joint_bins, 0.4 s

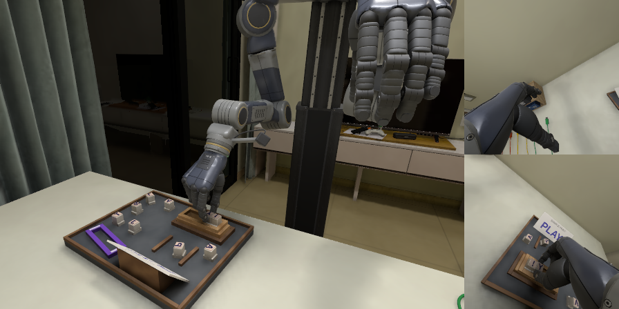R joints 67 -14 -57 105 -13 -60 2, 434 -215 62, -1 1 -100, 97 -24 -1, 5, tips 16 33 124, 16 61 125, 7 45 63, -10 42 56, -22 42 51. L joints -28 56 8 83 -20 -103 10, 582 36 354, 0 0 -100, -100 0 0, 96, tips 15 12 123, 21 -106 124, 4 -106 125, -13 -107 122, -28 -104 102. Torso joints 685. Base. Camera 910 -11 395, -90 -28 -34, -31 95 2

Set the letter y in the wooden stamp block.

125 119 136 129 124 138 123 0 127 119 131 127 137 131 128 128 128 128 128 128 128 128 128 128 128 128 128 128 128 128 255 128 128 128 128 128 128 128 128 128 128 128 128 128 128 128 128 128 128 128
